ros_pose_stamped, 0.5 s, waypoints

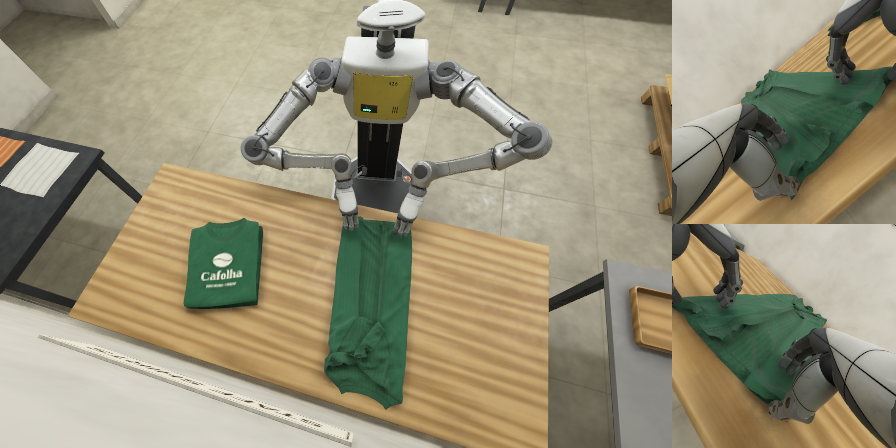R 544 -66 38, 13 4 -99, 95 26 14, 51, tips 13 17 134, 25 85 135, 7 84 136, -11 85 132. L 547 129 39, 13 -4 -99, -95 28 -14, 51, tips 13 -17 134, 25 -85 135, 6 -85 135, -11 -85 131. Base. Camera 1161 28 1220, -44 -12 -89, -14 99 -6
right_pose: {position: {x: 0.5441, y: -0.0658, z: 0.0380}, orientation: {x: 0.604, y: 0.794, z: 0.056, w: 0.040}}
right_gripper: {position: 0.0512}
right_thumb: {thumb_x: 0.0131, thumb_y: 0.0170, thumb_z: 0.1341}
right_index: {index_x: 0.0247, index_y: 0.0845, index_z: 0.1351}
right_middle: {middle_x: 0.0066, middle_y: 0.0844, middle_z: 0.1356}
right_ring: {ring_x: -0.0114, ring_y: 0.0851, ring_z: 0.1316}
left_pose: {position: {x: 0.5467, y: 0.1289, z: 0.0387}, orientation: {x: -0.598, y: 0.799, z: -0.055, w: 0.040}}
left_gripper: {position: 0.0513}
left_thumb: {thumb_x: 0.0131, thumb_y: -0.0172, thumb_z: 0.1338}
left_index: {index_x: 0.0250, index_y: -0.0848, index_z: 0.1354}
left_middle: {middle_x: 0.0064, middle_y: -0.0845, middle_z: 0.1350}
left_ring: {ring_x: -0.0113, ring_y: -0.0852, ring_z: 0.1314}
base: {forward: 0.0000, left: 0.0000, turn_left: 0.000}

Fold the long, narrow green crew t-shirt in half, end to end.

right_pose: {position: {x: 0.5502, y: -0.0625, z: 0.0183}, orientation: {x: 0.612, y: 0.788, z: 0.060, w: 0.046}}
right_gripper: {position: 0.0533}
right_thumb: {thumb_x: 0.0130, thumb_y: 0.0163, thumb_z: 0.1340}
right_index: {index_x: 0.0246, index_y: 0.0850, index_z: 0.1351}
right_middle: {middle_x: 0.0065, middle_y: 0.0858, middle_z: 0.1355}
right_ring: {ring_x: -0.0114, ring_y: 0.0866, ring_z: 0.1316}
left_pose: {position: {x: 0.5500, y: 0.1269, z: 0.0181}, orientation: {x: -0.603, y: 0.794, z: -0.062, w: 0.044}}
left_gripper: {position: 0.0532}
left_thumb: {thumb_x: 0.0126, thumb_y: -0.0165, thumb_z: 0.1337}
left_index: {index_x: 0.0250, index_y: -0.0853, index_z: 0.1354}
left_middle: {middle_x: 0.0064, middle_y: -0.0849, middle_z: 0.1349}
left_ring: {ring_x: -0.0113, ring_y: -0.0858, ring_z: 0.1314}
base: {forward: -0.0001, left: -0.0001, turn_left: 0.000}
